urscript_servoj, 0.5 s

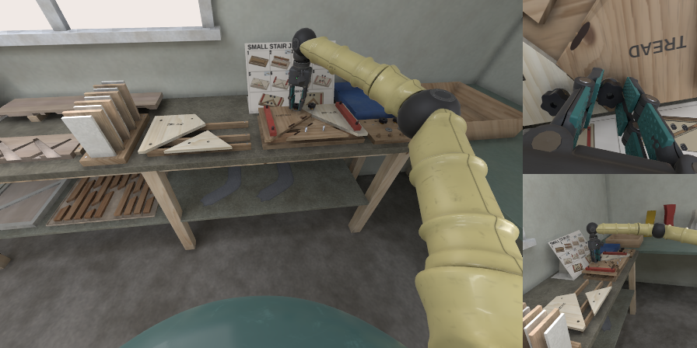R joints 97 25 91 56 93 96 -125, 982 -192 72, 0 0 -100, 41 91 0, 28. Torso joints 405. Base. Head -2 45. Camera 132 -4 494, 71 -3 -71, -4 -100 0
servoj([1.6900, 0.4316, 1.5804, 0.9702, 1.6227, 1.6806, -2.1770])
rq_move(191)
set_torso([0.405])
set_base([0.000, 0.000, 0.0000])
set_head([-0.0406, 0.7839])

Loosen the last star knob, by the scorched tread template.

servoj([1.6912, 0.4294, 1.5767, 0.9660, 1.6253, 1.6819, -2.5956])
rq_move(154)
set_base([0.000, 0.000, -0.0003])
